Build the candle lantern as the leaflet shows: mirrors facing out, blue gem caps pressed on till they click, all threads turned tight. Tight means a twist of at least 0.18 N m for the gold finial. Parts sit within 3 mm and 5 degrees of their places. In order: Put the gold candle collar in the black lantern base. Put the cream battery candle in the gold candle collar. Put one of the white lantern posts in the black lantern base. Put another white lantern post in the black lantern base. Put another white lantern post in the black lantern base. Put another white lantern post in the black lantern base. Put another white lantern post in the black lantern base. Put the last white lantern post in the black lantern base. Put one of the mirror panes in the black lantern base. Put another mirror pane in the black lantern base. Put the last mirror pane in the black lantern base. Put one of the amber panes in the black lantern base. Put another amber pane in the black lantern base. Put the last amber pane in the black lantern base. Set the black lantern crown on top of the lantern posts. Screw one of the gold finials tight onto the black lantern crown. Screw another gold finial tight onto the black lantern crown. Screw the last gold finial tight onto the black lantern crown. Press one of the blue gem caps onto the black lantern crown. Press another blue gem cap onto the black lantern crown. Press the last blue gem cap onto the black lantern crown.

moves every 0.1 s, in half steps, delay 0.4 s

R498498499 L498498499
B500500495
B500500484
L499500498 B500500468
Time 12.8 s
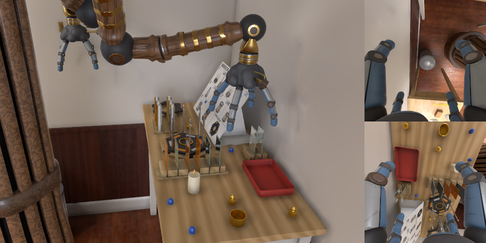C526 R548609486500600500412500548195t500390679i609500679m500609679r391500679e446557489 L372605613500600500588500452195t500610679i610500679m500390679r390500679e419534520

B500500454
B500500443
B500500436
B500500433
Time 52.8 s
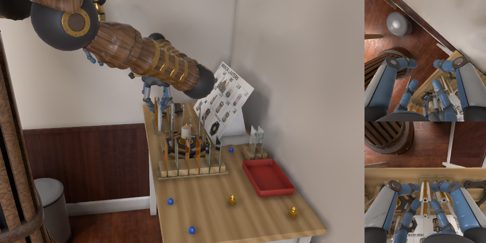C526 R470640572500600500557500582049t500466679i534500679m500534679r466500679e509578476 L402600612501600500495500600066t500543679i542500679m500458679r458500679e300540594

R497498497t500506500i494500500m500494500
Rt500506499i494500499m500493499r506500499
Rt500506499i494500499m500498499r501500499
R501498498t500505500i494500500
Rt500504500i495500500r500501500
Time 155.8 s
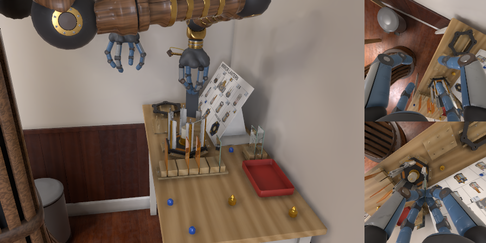C526 R509618554499600500590500543003t500488678i512500678m501511678r489499678e537516457 L433600590500600500521500598095t500558679i558501678m500443678r443500679e332539610

R499538496 L499498496
R499522498
R499514496
R499508496
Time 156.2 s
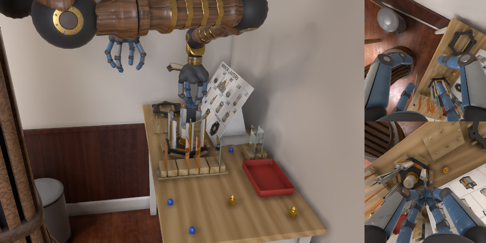C526 R509633554499600500590501543003t500488678i512500678m501511678r489499678e537525459 L433600590500600500521500598095t500558679i558501678m500443678r443500679e332539610

hold
R499500498
hold
R499500496i484491490m493483489
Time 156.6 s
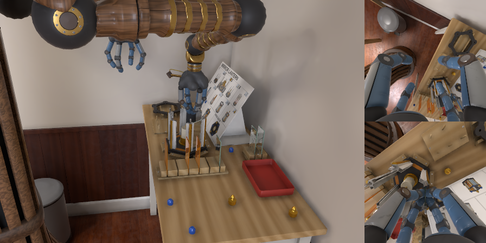C526 R509637554499600501590500543003t500488678i512500678m501511678r489499678e536528460 L433600590500600500521500598095t500558679i558501678m500443678r443500679e332539610

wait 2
Rt500510494i488493493m496487493r514504492
R501498498t500503498i496498498m498496498r505502498
Rt500499500i501500500m500501500r499500500
Rt500499500i501500500m500501500r499500500
Rt500499499i501500499m499502499r498501499
R499496496t500498499i502499499m499502499r498501499
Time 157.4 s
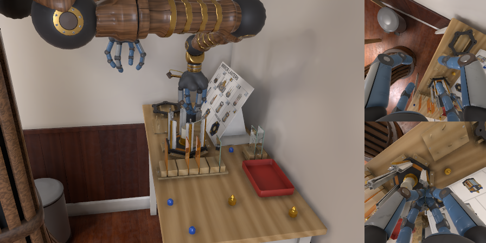C526 R509637554499600501590500543004t500488678i512500678m501511678r489499678e536528460 L433600590500600500521500598095t500558679i558501678m500443678r443500679e332539610

R499478496t500494500i506499500m499507500r493501500
R499454496t500489500i511499500m499512500r488501500
R499430496t500492501i509500501m499510501r490501501e503460495 Le502502501
R502416493i505500501m500506501r494501501e503450491
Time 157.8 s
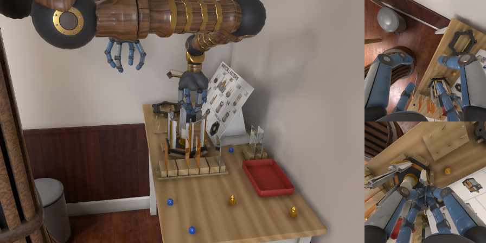C526 R509637554499600501590500543009t500485678i514500678m501514678r487499678e537528460 L433600590500600500521500598095t500558679i558501678m500443678r443500679e332539610

R507430481500508500500e508460479
R514456464498518501500e511474474
R527486438498532501500e521484450
R537508414498546501500e528496431
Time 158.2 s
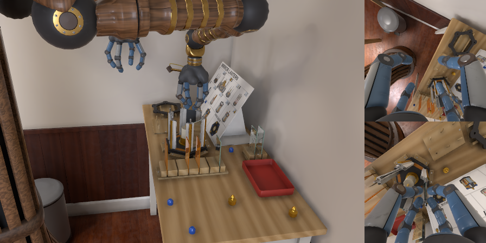C526 R509626554500600501590500543028t500476678i524500678m500524678r476500678e538519457 L433600590500600500521500598095t500558679i558501678m500443678r443500679e331539610

R543518400499554502500e529496416
R543520393501556502500e527496409
R543520393500556500500e523498408
R543520393498556501500e516498414
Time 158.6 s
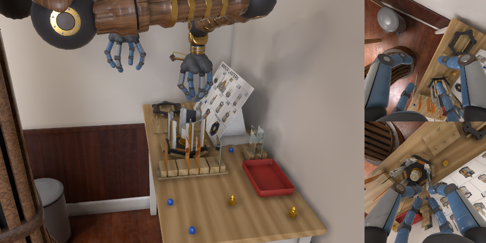C526 R514618544500600501597500525030t500475679i524500679m500525679r475500679e542514445 L433600590500600500521500598095t500558679i558501678m500443678r443500679e332539610

R545520397498556501500e512498413
R543520400498554501500e508504416
R532528418498544501500e505510434
R522540441498530501500e503520462
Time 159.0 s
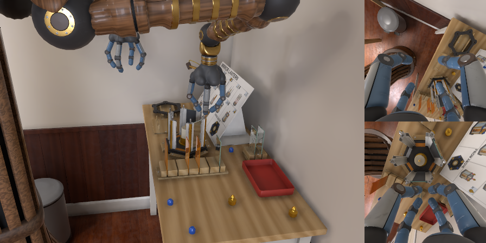C526 R524623520500600501598500481030t500475679i524500679m500525679r475500679e547512423 L433600590500600500521500598095t500558679i558501678m500443678r443500679e331539610

R514554469498516501500e503532489
R505558490
R499542496
R499518496
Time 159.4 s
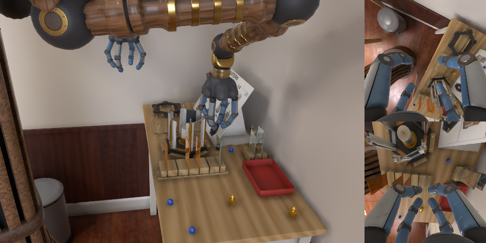C526 R532629501500600500585500447030t500475679i524500679m500525679r475500679e549513408 L433600590500600500521500598095t500558679i558501678m500443678r443500679e331539610

hold
R498500499
hold
hold
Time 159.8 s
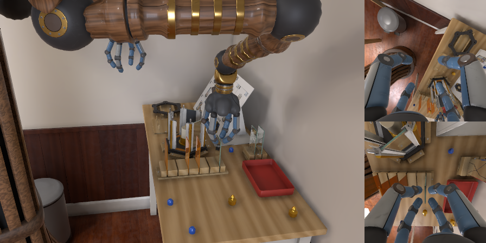C526 R533640498499600499582500443030t500475679i524500679m500525679r475500679e549519408 L434600590500600500521500598095t500558679i558501678m500443678r443500679e331539610

hold
hold
hold
hold
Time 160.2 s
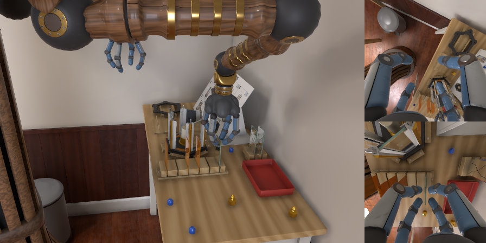C526 R533640498499600500582500443030t500475679i524500679m500525679r475500679e549520408 L433600590500600500521500598095t500558679i558501678m500443678r443500679e331539610

hold
Rt500504500i496500500m500495500r505500500
R500500500
Rt500504500i495500500m500495500r505500500
R498498499t500504500i495500500m500495500r505500500
Rt500504500i495500500m500495500r505500500
Rt500504500i495500500m500495500r505500500
Rt500505500i495500500m500494500r506500500
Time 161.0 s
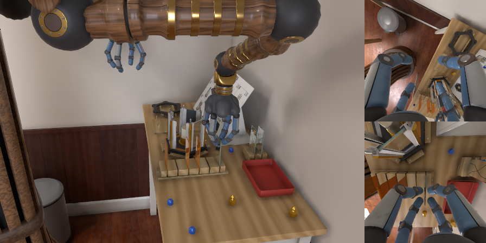C526 R533640499499600500582500443022t500479679i521500679m500521679r480500679e549520408 L433600590500600500521500598095t500558679i558501678m500443678r443500679e331539610

Rt500505500i495500500m500494500r506500500
Rt500505500i497500499m500494499r504500499
Rt500502499i495500497m499495497r505500497
Rt500507495i488500492m499488492r513500492
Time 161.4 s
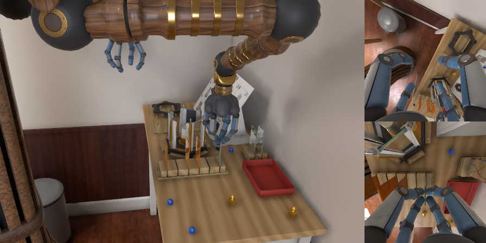C526 R533640499499600500582500443011t500484679i515500679m500515679r485500679e549520408 L433600590500600500521500598095t500558679i558501678m500443678r443500679e331539610

Rt500511492i480499488m499481488r519501488
R499486498t500513492i480499488m499480487r520502487
R499466498
R498438499i482499489e498458492
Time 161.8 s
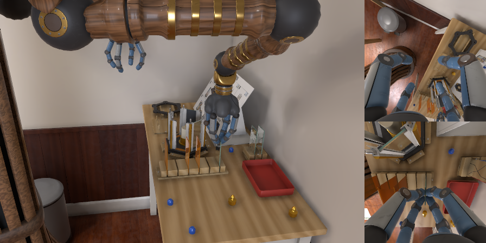C526 R533640499499600500582500443006t500487679i513500678m501512679r488499679e549520408 L433600590500600500521500598095t500558679i558501678m500443678r443500679e331539610

R496412499i482498489e495442491
R490398507e493442498
R479396514e492444507
R468400526e491446517
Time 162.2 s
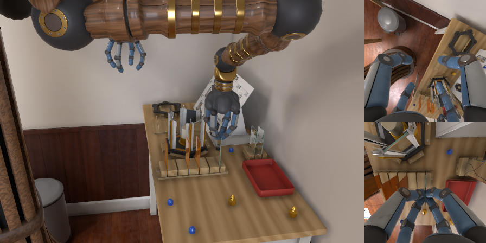C526 R533633499500600500582500443004t500488678i512501678m501511678r489499678e549515407 L433600590500600500521500598095t500558679i558501678m500443678r443500679e331539610

R453406537e489452534
R438420550m498481488r518504489e489462555
R424438560e490474572
R415454565499500502500e488484585
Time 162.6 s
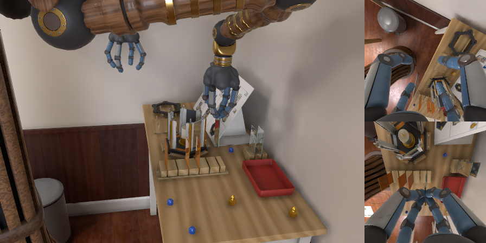C526 R529610502500600500582500443004t500488678i512500678m501511678r489499678e547501407 L433600590500600500521500598095t500558679i558501678m500443678r443500679e331539610

R408468571e484492594
R407476573501500502500i482497489e480498600
R408478571501500502500e477500597
R418488562e476506587
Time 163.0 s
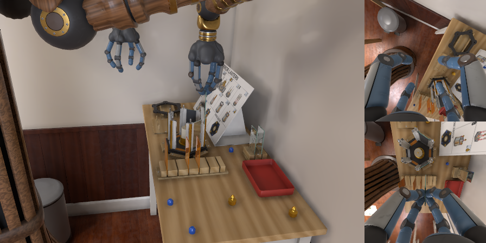C526 R513596516499600499582500443004t500488678i512500678m501511678r489499678e544493422 L433600590500600500521500598095t500558679i558501678m500443678r443500679e331539610

R436504546e481514568
R460526527501500502500e489524547
R484550511e498536530
R496552499t500512492i482496489r518505488e505538515
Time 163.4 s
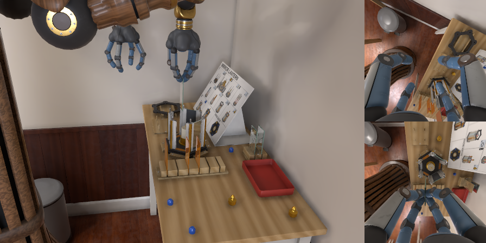C526 R493592532499600499582501443004t500488678i512500678m501511678r489499678e539492443 L433600590500600500521500598095t500558679i558501678m500443678r443500679e332539610

R499530496e502520508
R499510496
hold
hold
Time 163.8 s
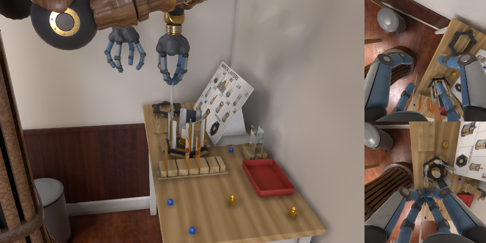C526 R487601536498600498582501443004t500488678i512500678m501511678r489499678e538498450 L433600590500600500521500598095t500558679i558501678m500443678r443500679e332539610

hold
hold
R501500496i482495489m497481488r518506489
hold
